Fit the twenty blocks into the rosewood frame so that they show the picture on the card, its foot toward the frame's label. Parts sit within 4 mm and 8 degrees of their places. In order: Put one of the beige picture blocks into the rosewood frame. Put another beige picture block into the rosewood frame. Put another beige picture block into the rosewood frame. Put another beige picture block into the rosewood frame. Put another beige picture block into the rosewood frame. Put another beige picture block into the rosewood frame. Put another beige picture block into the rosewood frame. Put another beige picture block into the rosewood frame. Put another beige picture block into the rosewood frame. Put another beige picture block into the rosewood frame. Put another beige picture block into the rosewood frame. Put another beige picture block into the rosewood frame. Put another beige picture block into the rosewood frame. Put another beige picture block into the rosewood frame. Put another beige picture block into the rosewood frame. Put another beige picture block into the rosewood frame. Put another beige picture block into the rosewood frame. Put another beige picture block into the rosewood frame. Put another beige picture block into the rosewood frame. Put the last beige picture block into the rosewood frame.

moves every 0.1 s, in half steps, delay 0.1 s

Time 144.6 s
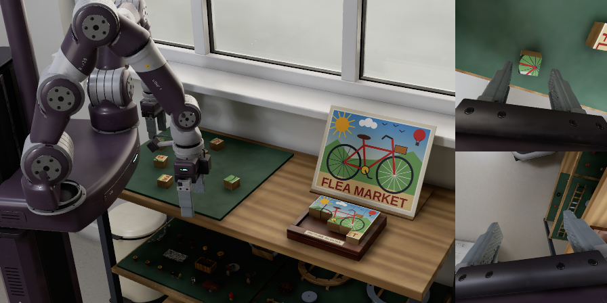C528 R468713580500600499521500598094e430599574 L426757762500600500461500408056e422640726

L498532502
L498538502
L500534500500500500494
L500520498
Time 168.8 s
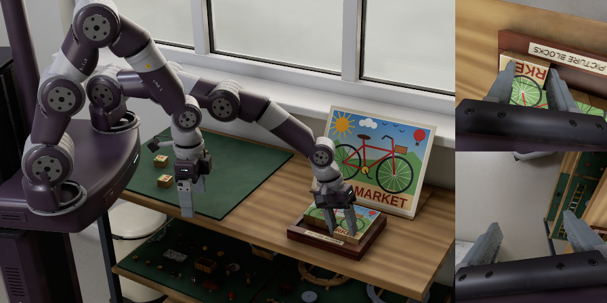C528 R469713580500600500521500598094e429598574 L563762614525596485420529552048e489674639

L496484503
L491470505500500502500
L476462514501498506500
L461460524503494510508
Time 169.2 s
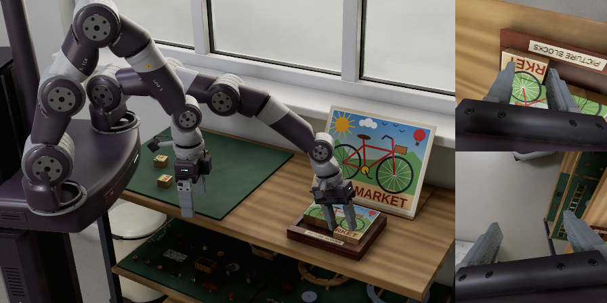C528 R469714580500600500521500598094e429598574 L562758615524596485420528552048e489670639

L431472544509486519500
L404488564512478527500
L389496574514470528500
L384498577514462526500
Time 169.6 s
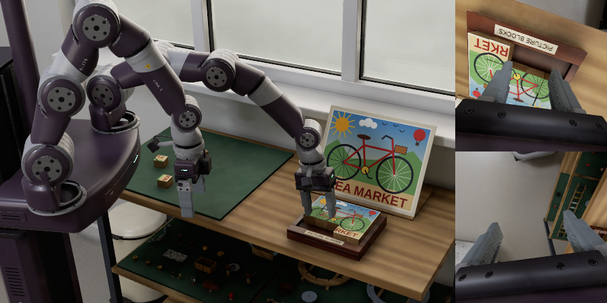C528 R468714580500600500521500598094e429598574 L546754625512599493410514542056e487654642

L384498577509454521500
L385498575506450513500
L385498575503450506500
L385498575501448504500
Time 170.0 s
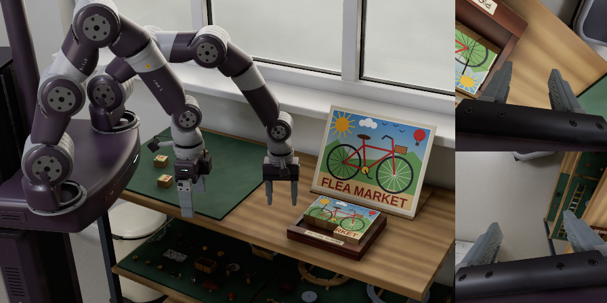C528 R469714580500600500521500598094e430599574 L521754642501600500400501509056e481641648

L387498572501448504500
L387498572502448502500
L387498574502448502500
L389498572500448502500
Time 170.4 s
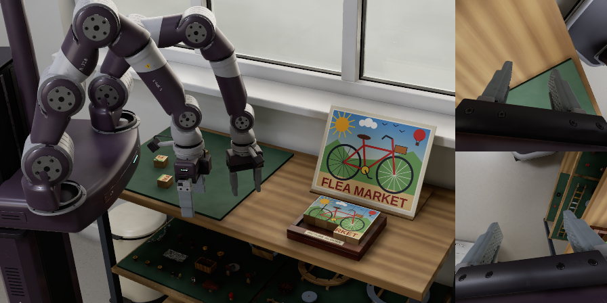C528 R469713580500600500521500598094e430599574 L497754658501600500405501470056e474631658

L389500572500448502500
Re500500502 L387500572502448502500e450490562
L387502570502448502500e453494567
Re502498502 L387504570500450502500e469500583
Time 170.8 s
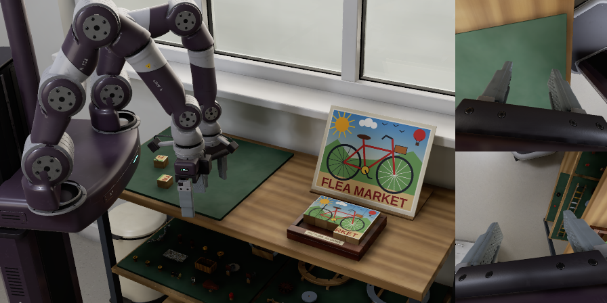C528 R469713580500600500521500598094e430599574 L474754675501600500423501436056e464627671

L388508568500454502500
L390512568500458502500
L398512565502468502500
L407510558502476502500
